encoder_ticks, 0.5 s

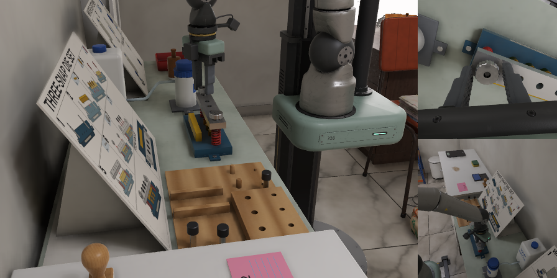R joints 75 4 -7 128 1 49 161, 93 -353 72, 0 0 -100, 89 45 0, 37. Torso joints 406. Camera 1103 -512 421, -89 15 -43, 17 98 -1
2897,2090,1967,3500,2057,2603,3881,37,406

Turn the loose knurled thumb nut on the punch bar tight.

2905,2090,1977,3500,2054,2603,3256,37,406
